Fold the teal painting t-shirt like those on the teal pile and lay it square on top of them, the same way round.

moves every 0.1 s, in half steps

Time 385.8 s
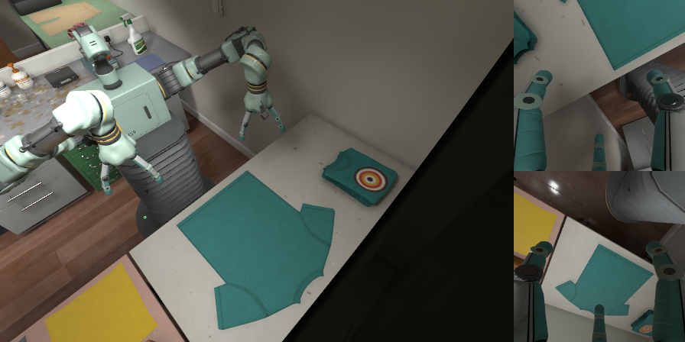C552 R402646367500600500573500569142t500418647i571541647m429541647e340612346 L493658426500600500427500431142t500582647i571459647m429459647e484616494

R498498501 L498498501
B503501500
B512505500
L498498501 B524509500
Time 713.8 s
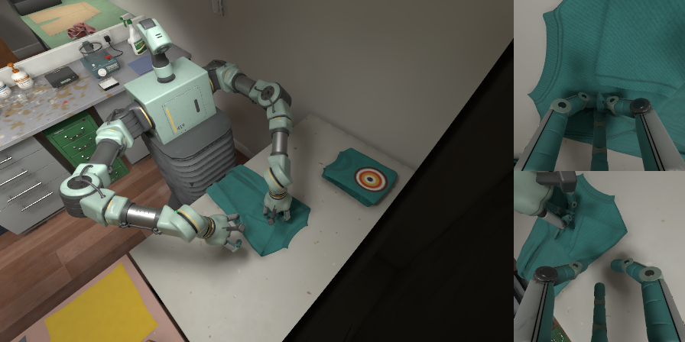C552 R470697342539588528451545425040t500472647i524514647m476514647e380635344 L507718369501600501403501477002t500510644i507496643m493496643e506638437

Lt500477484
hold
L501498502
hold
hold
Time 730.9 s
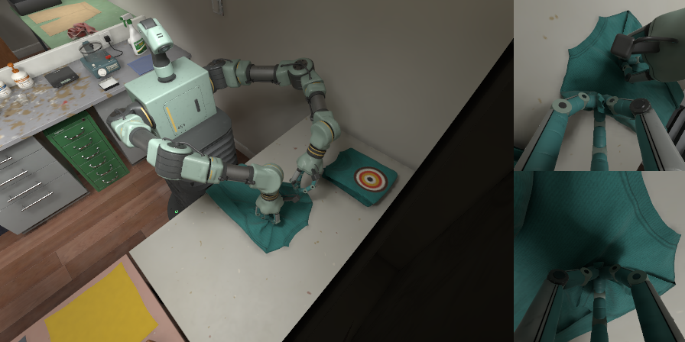C552 R499719367499600497454497411000t500491643i506504642m494504642e433635370 L526701386466589468420455460001t500510644i507496643m493496643e533638474

R494482502
R495478503
R495476503
R497478503
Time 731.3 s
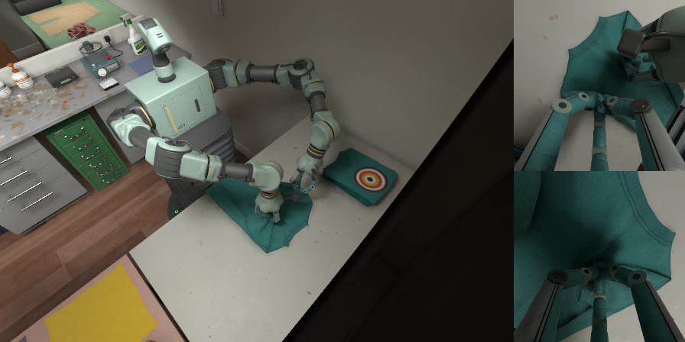C552 R499716368499600497454497411000t500491643i506504642m494504642e433633370 L526701386466589468420455460001t500510644i507496643m493496643e533638474

R496478501
R496482501
hold
hold
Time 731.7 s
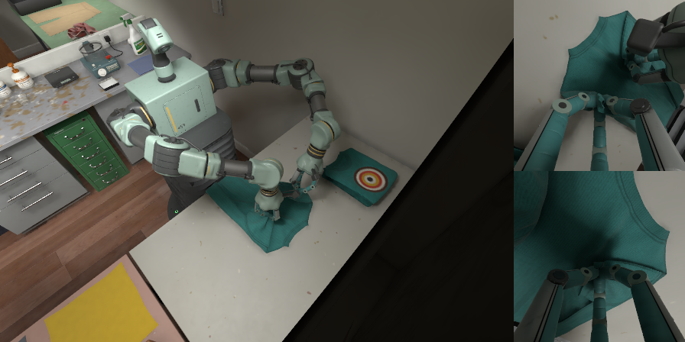C552 R499713368499600497454497411000t500491643i506504642m494504642e432631370 L526701386466589468420455460001t500510644i507496643m493496643e533638474

R496496501
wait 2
R499498502503500497500
R500496506507500496500
R503496510511500495500
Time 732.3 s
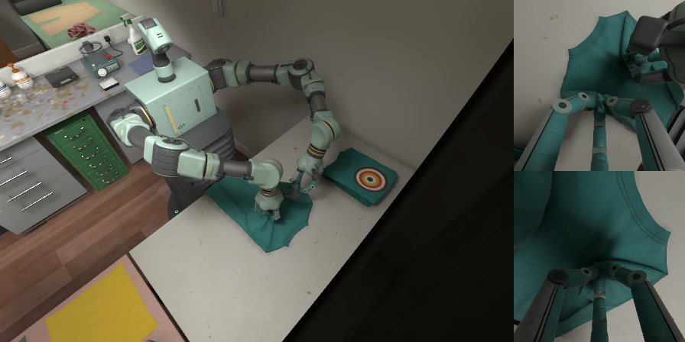C552 R499713368500600500454500411000t500491643i506504642m494504642e432631369 L526701386466589468420455460001t500510644i507496643m493496643e533638474

R503496512513500495500
R505496513514500492500
R506498515514500492500
R507498517516498490500
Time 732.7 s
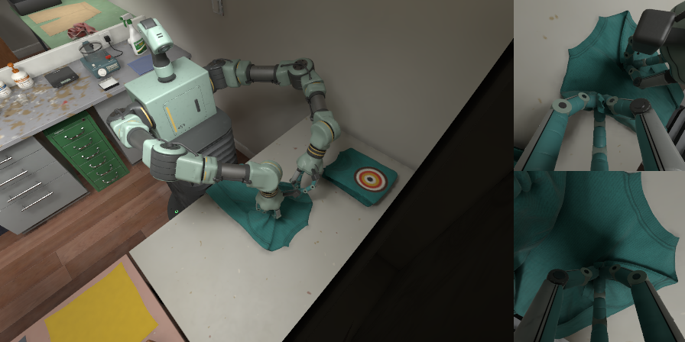C552 R501712371504600508454509412000t500491643i506504642m494504642e430633367 L526701386466589468420455460001t500510644i507496643m493496643e533638474

R507500517518498491500
R506502515520498489500
R508504516520500491500
R507506517518500489500
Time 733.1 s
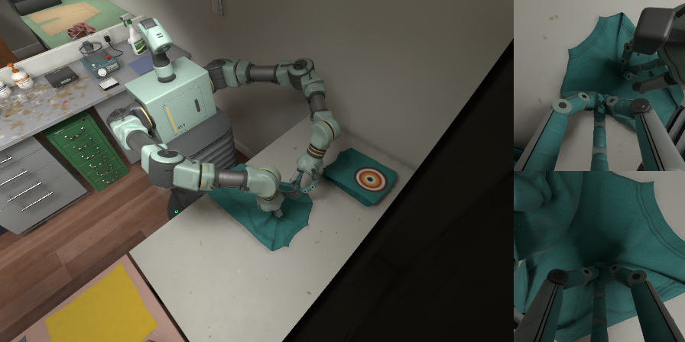C552 R503713374510598519456521413000t500491643i506504642m494504642e428637365 L526701386466589468420455460001t500510644i507496643m493496643e533638474

R507506517518500491500
R504506515518500489500
R505506513518500491500
R503506512516500492500
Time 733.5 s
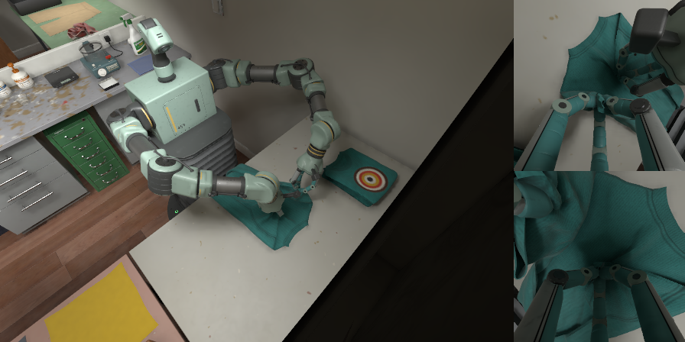C552 R504714376515595529457533416000t500491643i506504642m494504642e427641362 L526701386466589468420455460001t500510644i507496643m493496643e533638474

R503508512514498492500
R503508510513498493500
R503506510511500493500
hold
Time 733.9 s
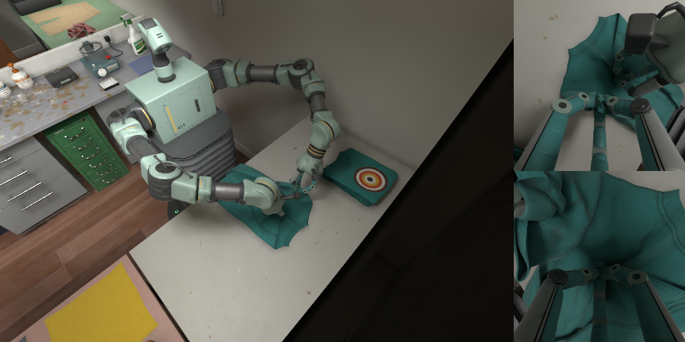C552 R506716378518591536459540418000t500491643i506504642m494504642e426645361 L526701386466589468420455460001t500510644i507496643m493496643e533638474

hold
hold
hold
R496498501
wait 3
R497498505498500501500
R500498506496500501500
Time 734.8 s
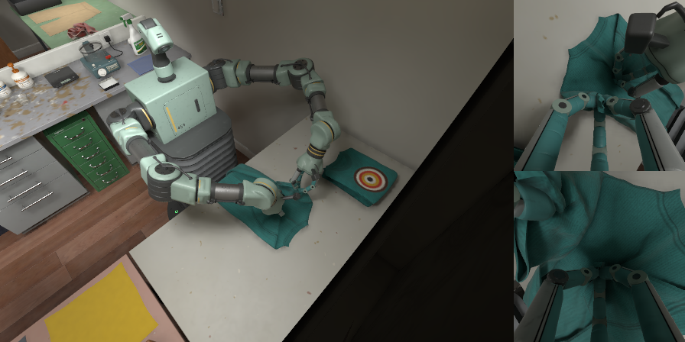C552 R505716378519591536459541419000t500491643i506504642m494504642e425646360 L526701386466589468420455460001t500510644i507496643m493496643e533638474

R501500510495500503500
R501500510495500503500
R500498506
hold
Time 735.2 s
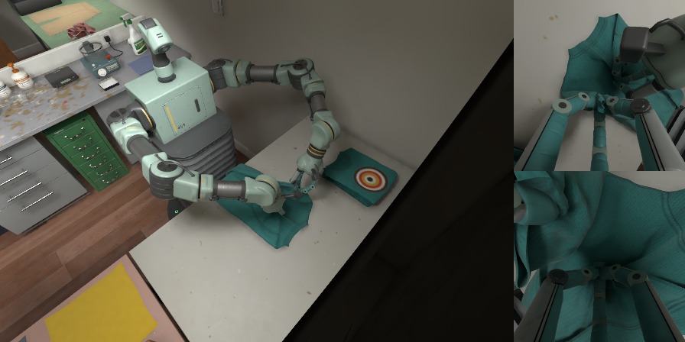C552 R506717380517593534458538417000t500491643i506504642m494504642e427645362 L526701386466589468420455460001t500510644i507496643m493496643e533638474

R498494501498498501500
R496494501t500520487i476485479m524486480
R497492503498500501500t500517490i479487484m520488485
R497492503498500501500t500515491i481488485m519489486
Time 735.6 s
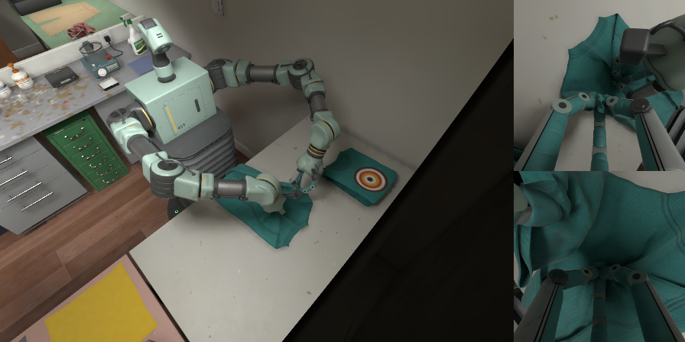C552 R506716380516593533459537417000t500490643i506504642m494504642e427644362 L526701386466589468420455460001t500510644i507496643m493496643e533638474

Rt500511495i486492491m513492492
R496494501498500501500t500499500i499499499m500499500
R496494501498500501500t500492503i509505504m491505504
Rt500490503i511506504m488506504
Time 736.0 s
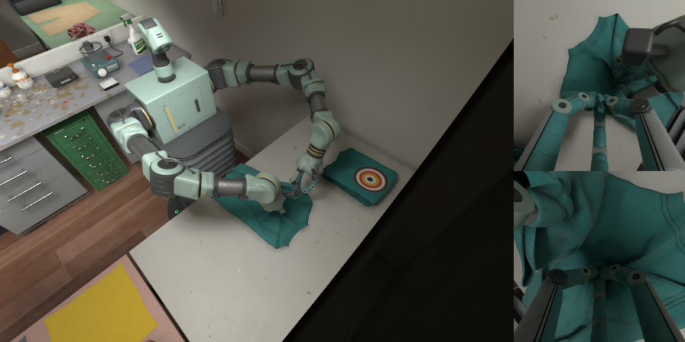C552 R506715380516593532458536416004t500488644i507505643m492504643e427643362 L526701386466589468420455460001t500510644i507496643m493496643e533638474

R496494501498500501500t500489503i513507504m487507504e508492508
R496494501t500495501i507504502m493504502e508492508
R496488499498502501500t500498500i503502500e506490507
R493482498498504501500t500499500i501501500m499501500e501492502
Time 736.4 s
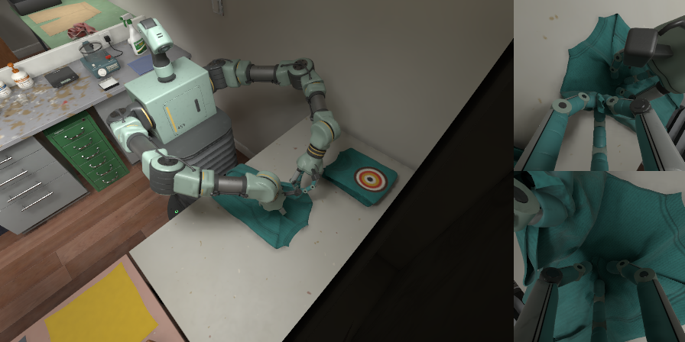C552 R506715380516594531458535416027t500479647i519511647m481510647e428641363 L526701386466589468420455460001t500510644i507496643m493496643e533638474

R491476496498506501500t500499500e498492499
R488474493498506501500t500498500i502501500m499501500
R487472491498506501500m499501500
R485470490499506502500t500498500i502501500m498501500
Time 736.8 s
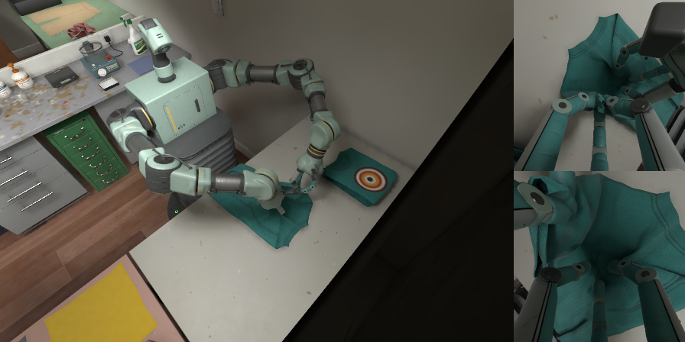C552 R505711378516594529455534417030t500477647i520512647m480511647e426639362 L526701386466589468420455460001t500510644i507496643m493496643e533638474

R484468488499508502500
R481468484499508502500t500498500i502501500m498501500
R480468480498510501500m498501500
R477470477496510501500t500497500i502501500m497502500 L496496499
